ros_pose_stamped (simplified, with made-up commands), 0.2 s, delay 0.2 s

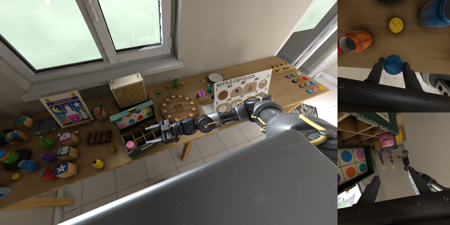R 400 -19 165, 17 97 -15, -99 17 0, 64. L 413 697 57, 1 0 -100, -15 -99 0, 41. Base. Head -20 54. Camera 118 -25 732, 55 -20 -81, -34 -94 0
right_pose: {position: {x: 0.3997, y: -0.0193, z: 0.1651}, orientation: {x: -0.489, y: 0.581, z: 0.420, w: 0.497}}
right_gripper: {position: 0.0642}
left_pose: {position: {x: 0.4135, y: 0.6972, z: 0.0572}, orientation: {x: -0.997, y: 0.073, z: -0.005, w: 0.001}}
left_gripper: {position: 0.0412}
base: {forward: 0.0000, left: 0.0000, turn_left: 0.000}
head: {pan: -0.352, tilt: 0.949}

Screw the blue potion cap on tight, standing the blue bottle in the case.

right_pose: {position: {x: 0.3997, y: -0.0196, z: 0.1651}, orientation: {x: -0.488, y: 0.581, z: 0.419, w: 0.498}}
left_pose: {position: {x: 0.4206, y: 0.6929, z: 0.0896}, orientation: {x: -0.993, y: -0.122, z: -0.001, w: 0.000}}
left_gripper: {position: 0.0312}
head: {pan: -0.350, tilt: 0.949}
